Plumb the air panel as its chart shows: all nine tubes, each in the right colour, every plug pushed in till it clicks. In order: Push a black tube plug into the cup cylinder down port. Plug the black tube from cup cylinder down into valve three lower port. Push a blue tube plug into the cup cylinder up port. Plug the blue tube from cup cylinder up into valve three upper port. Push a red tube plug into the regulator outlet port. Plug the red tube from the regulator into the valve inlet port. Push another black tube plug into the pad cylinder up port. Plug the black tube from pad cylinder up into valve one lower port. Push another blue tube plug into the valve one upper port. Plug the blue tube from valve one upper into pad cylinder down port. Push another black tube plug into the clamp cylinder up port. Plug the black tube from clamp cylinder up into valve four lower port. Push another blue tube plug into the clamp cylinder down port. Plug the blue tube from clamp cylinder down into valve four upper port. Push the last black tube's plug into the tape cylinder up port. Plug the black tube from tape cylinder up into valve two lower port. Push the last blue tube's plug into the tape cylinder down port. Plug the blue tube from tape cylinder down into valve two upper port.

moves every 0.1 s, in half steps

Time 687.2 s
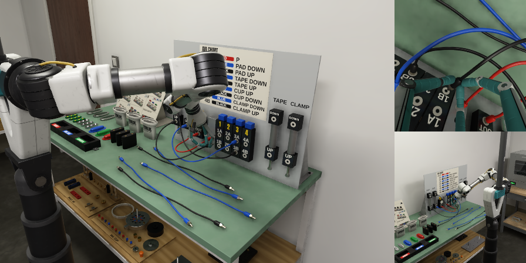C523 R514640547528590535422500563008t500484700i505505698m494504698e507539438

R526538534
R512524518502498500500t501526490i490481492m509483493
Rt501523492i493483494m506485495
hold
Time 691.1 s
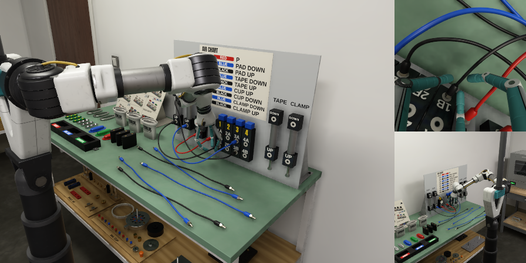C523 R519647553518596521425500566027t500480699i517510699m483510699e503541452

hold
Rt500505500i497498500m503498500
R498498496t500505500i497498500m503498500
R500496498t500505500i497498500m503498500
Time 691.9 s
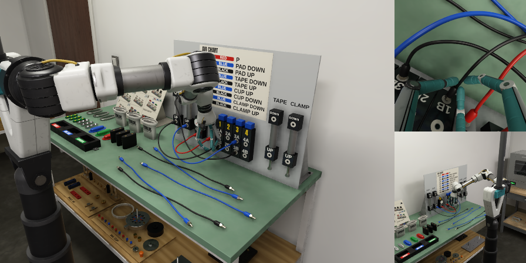C523 R519647552516597518426500567011t500490700i511507700m490507699e502540454

R500496502t500506499m504497500
R502494504t500502499i495496500
R502492504i494496499m505496500
R506492508i494496499
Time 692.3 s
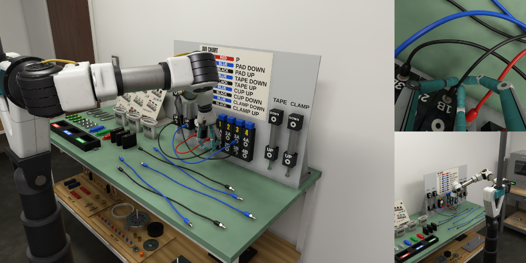C523 R519647552516597518426500567008t500490700i509506701m493506700e502540454

R508492512i493495499m505495499
R510494514m506495499
R510494514i493495499m505495499
R510494514t500503499i492495498m504495499
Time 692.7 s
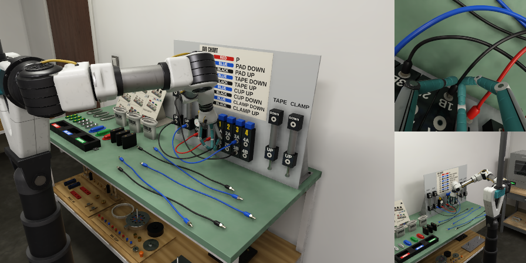C523 R520646553516597518426500567004t500488701i507504702m498504700e502541455

R510494514i492495498m503495500
R512494514t500518493i478488489m517487491
R512496516500500498500t500533485i460478476m533477478
R512496518t500545477i447471462m545470464
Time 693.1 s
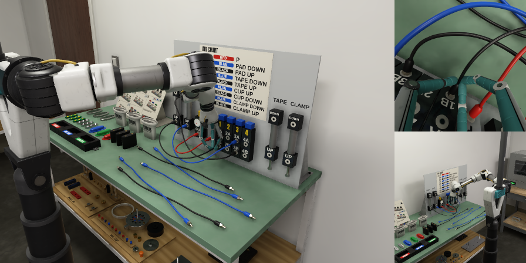C523 R521646554516597517426500568002t500489700i507501701m502504699e501541457

R510494518m544470465
R504496510t500543478
R498492502m542471468
R494494498
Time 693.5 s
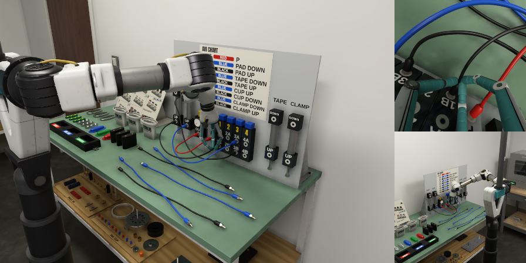C523 R521647554516597517426500568002t500490699i507501701m503503698e501542457

R492494496
hold
hold
hold
Rt500541479i448474464m541472469
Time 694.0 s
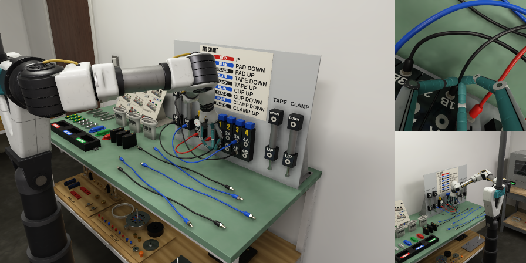C523 R521646554517597518426500568001t500490699i507501701m503502698e502541456

Rt500531485i460480475m529479479
Rt500511495i485495491m504493495
Rt500496500i505506498m486504501
Rt500494501i507508499m482505503
Rt500494501i509507499m482505503
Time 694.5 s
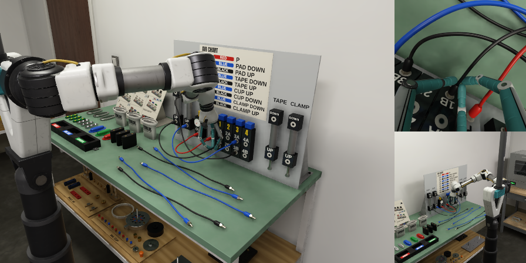C523 R521646554516597518426500567010t500486699i510506699m494506698e502541456

Rt500496500i506504500m486504502
Rt500499500i501500501m495501501
R496496498t500497500i502501501m494502501
R490478490t500496500i503501500m493503500
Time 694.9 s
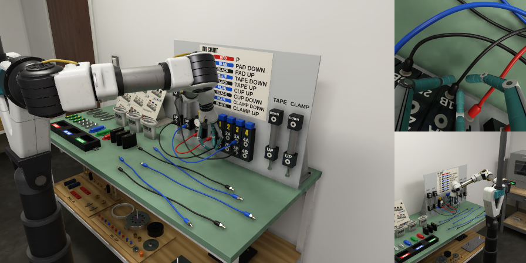C523 R521646554517597518426500567024t500482700i516509700m483510700e502541456

R480460478500502500500e506470478
R461448455500510498500
R447448433502518498500m502499500
R457456417502530496500m504499500
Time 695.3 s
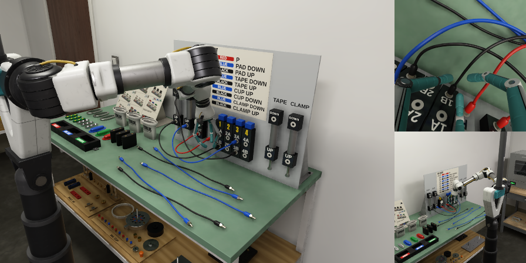C523 R516639548518597518429500570033t500478700i519510699m477512700e503535449

R479466408502540494500m504499500
R505474408502546492500
R519476412504548492500
R527476414504548490500e509488434
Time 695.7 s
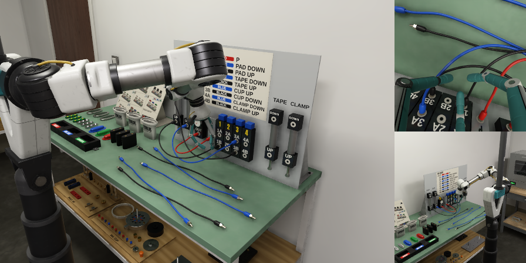C523 R516634533526595515448501585031t500478700i519510699m481511700e506532437

R529476416504546490500e507490436
R531476416502546492500e505492440
R533476418504546492500e503496442
R535478415502548492500e505516438
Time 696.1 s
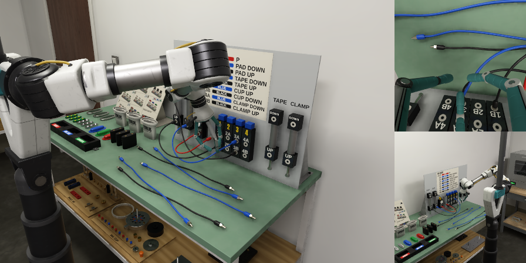C523 R522631518534594509472501596031t500478700i519510699m481511700e507530426

R535478415504548490500e505526434
R533476416504548490500e503524436
R535476417504548490500e499510444
R533478418502548490500
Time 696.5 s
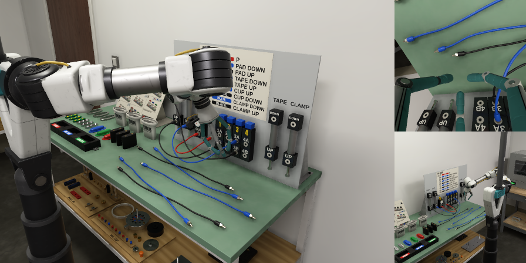C523 R529627504540592501500499600031t500478700i519510699m481511700e508533416

R535484419502548490500
R537502421502546490500
R537524429504546492500
R531552450504546492500
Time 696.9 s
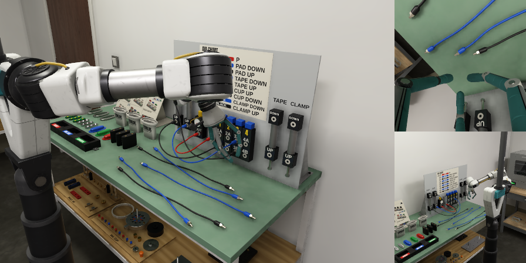C523 R536627490544590491526496596031t500478700i519510699m481511700e507535409

R524574474504548490500e506532528
R518592498504546490500e509538556
R512602510502542490500e509544566
R508598512502528494500e505554556
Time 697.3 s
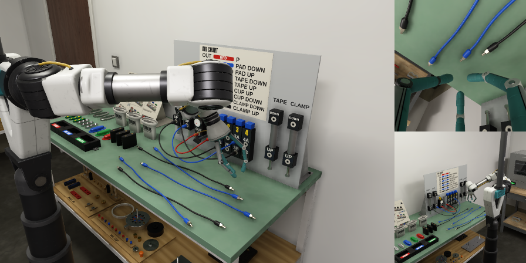C523 R540641487544588481551493586031t500478700i519510699m481511700e508541416

R506582512502516496500
R502552506e500550510
hold
hold
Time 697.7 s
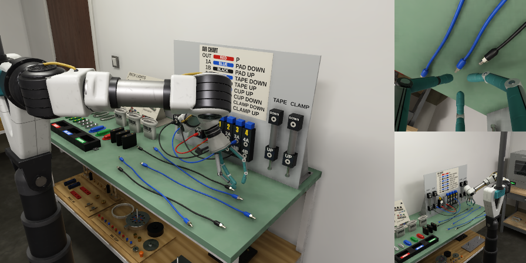C523 R541652488544587478557492582031t500478700i519510699m481511700e509549421

hold
hold
hold
R494512500
R492526498
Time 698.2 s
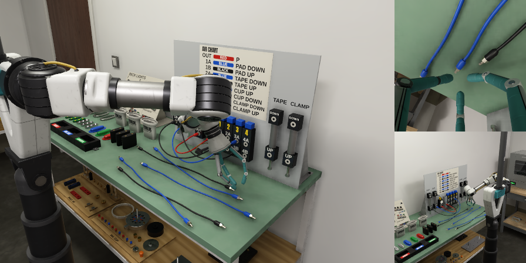C523 R541652488544587479557491582031t500478700i519510699m481511700e509549420

R492538498
R496540500500502500500
R496540500
R498536500
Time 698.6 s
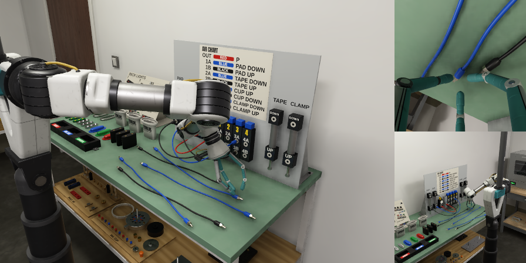C523 R540659488544587478557491582031t500478700i519510699m481511700e508553422

R496524498
hold
R498502502
R500500506t500503500i498499500m503498500
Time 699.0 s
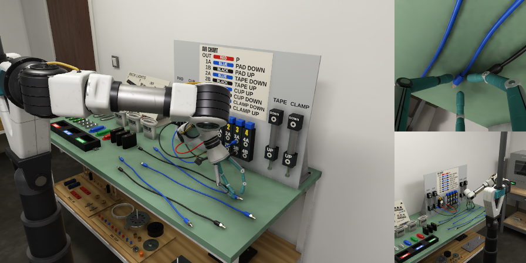C523 R540663488544587478557491581031t500478700i519510699m481511700e508555423

R500502504t500505500i496498500m505497500
R498506502t500505500
R496510498t500505500i496498500m505497500
R496510498t500499500i497498501m505497500
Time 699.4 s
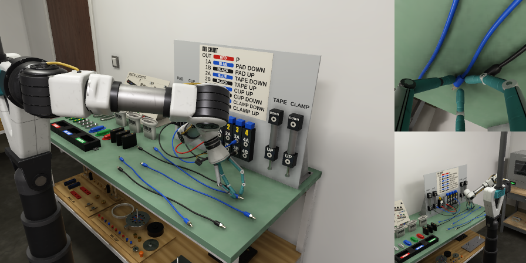C523 R541664488544587478557491581019t500484700i513508699m486508700e508555424

R496508498t500498500i498498501m505497500
R498506498i504500501m505497500
Rm505497500
Rt500501500i502498501m502499499
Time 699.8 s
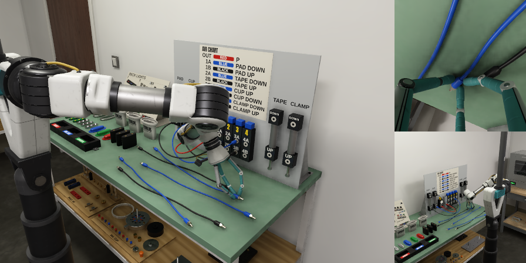C523 R541664488544587479557491581014t500482699i509508698m491506700e508556424

Rt500510497i490492497m512492494
Rt500519493i479486491m523486488
R498496498t500525490i473482486m528482484
R498486498m524482486e502488498
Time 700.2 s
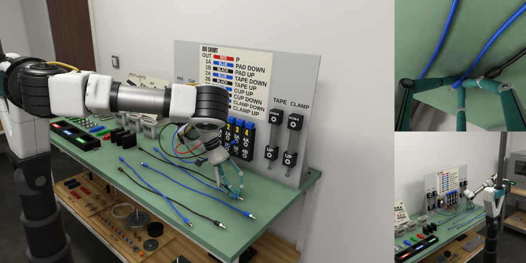C523 R541665488544587478557491581007t500485698i504507697m496505698e508556424

R496472498i478481487m524481486
R496460500t500516495i486486492m515485492
R496448500i487486493
R498446500m514485492
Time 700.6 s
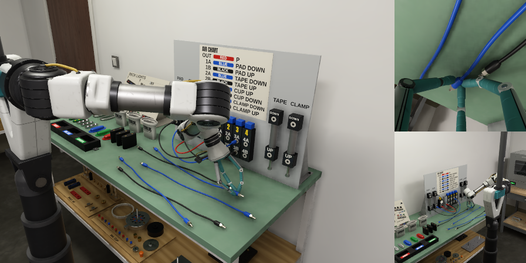C523 R541660488544587479557491582007t500484699i505506698m496505698e509553423

R498458500t500517494
hold
R496490500
Rt500518494i487486492m513485492
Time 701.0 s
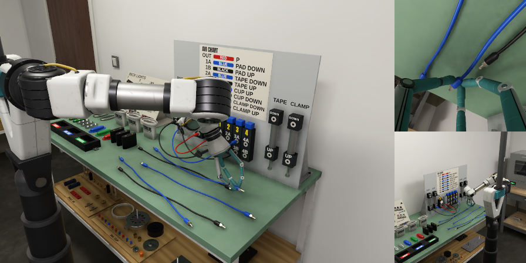C523 R541655488544587479557491581007t500484699i505506698m496505698e509551421

hold
hold
R494474504500494500500
R490450510498486500500i488485493m512484493
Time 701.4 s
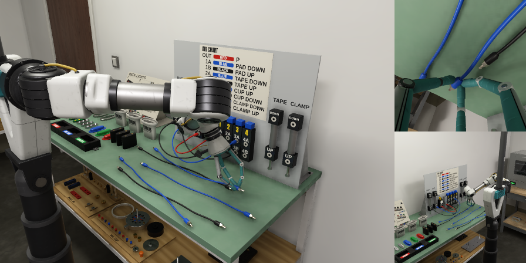C523 R541654488544587479557491582007t500484699i505506697m495504698e509550421

R482430526498472500500
R473426540498462500500e500464490
R467428554496454500500e500462500
R463434563496452500500
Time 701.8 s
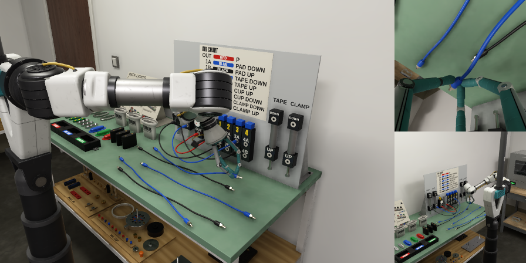C523 R538643494547587486540492591007t500483699i505505698m495504698e509545419

R461440567496450500500t500519493m511484493
R459444567496450500500
R459444567498450500500
R459444569498450500500e498474508
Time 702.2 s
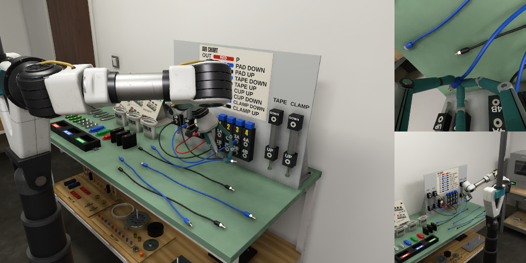C523 R532634506549587498513495599007t500483699i505505697m495504698e508540422

R461442569498450500500t500521493i489485493m510484494e496468512
R461442569496450500500
R461442569496450500500
R461442569498450500500
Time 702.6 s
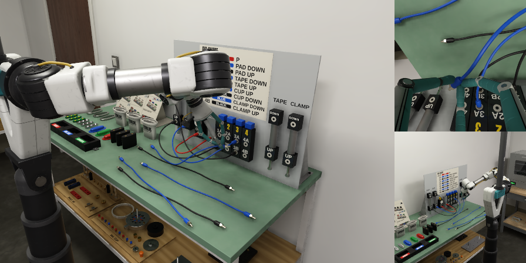C523 R526626517548587509487496599007t500483699i505505697m495504698e508535425

R463444569498450500500
R463444569498450500500
R463446569496450500500t500520493m509484494
R463448571498450500500e492470522
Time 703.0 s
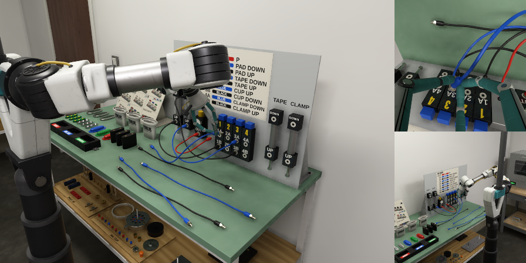C523 R519616531543587523456498590007t500483699i505505697m495504698e507531427

R467462574498450500500e492476528
R473484576498450500500i490484493m508484494
R487526570498452500500
R501564560498456500500
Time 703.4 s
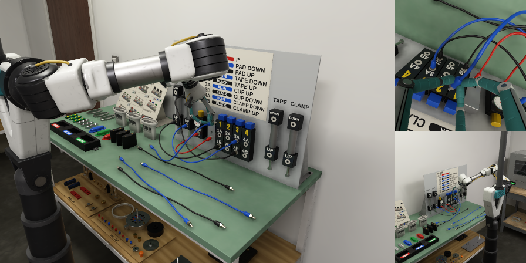C523 R514612544535588532433500574007t500483699i505505697m495503698e506528433

R513590544498470500500
R516594530500484500500t500522492i487482491m511482492
R514580522t500525491i485480489m514480490
R508562514t500519494i491484493m508484494e500532518
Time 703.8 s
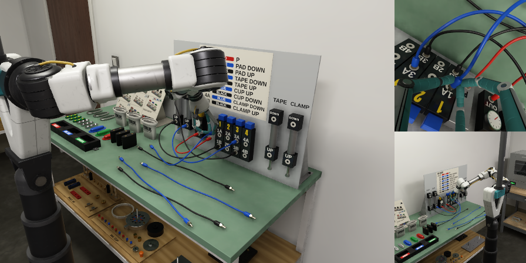C523 R517627550530588536424500565007t500483699i504504697m495503698e507537437

R504536508e500518510
Ri491484493
Rt500521493
hold
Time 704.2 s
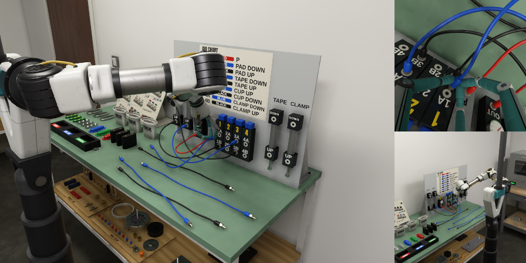C523 R518632551530588536424500564007t500482699i505504697m495503698e507538439

hold
hold
R500498504500496498500
R502498510502494498500
R506498512
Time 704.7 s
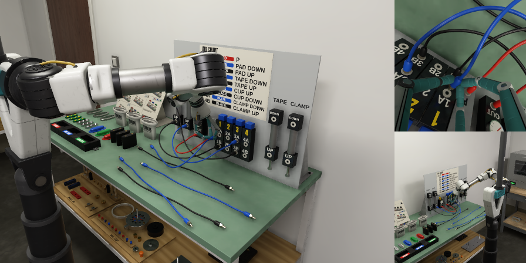C523 R518632552530588537423500563007t500482699i505504697m495503698e507539439

R506498512
R506498512
R506498512
R508496514
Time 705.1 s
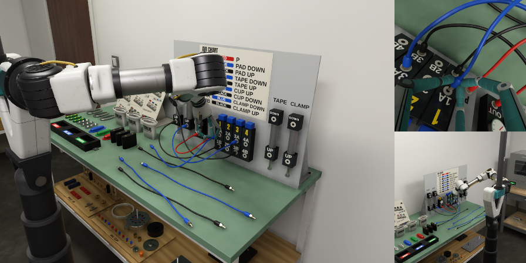C523 R519633554530588538422500562007t500482699i505504697m495503698e506539440

R510496514
R508496514
R508496512t500520493i491484493m507485495
R506496510t500522492i488482491m510483493
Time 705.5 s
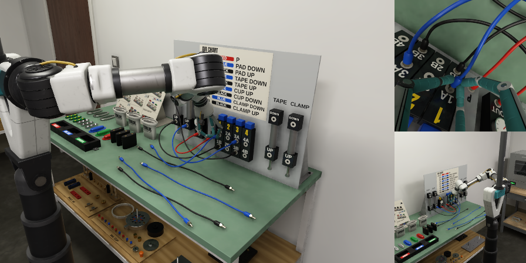C523 R521632556530588538422500562007t500482699i505504697m495503698e506539442

Rt500525491i485480490m512481492
R502498506500500498500t500527490i482479488m515480490
hold
R500498504m514480490
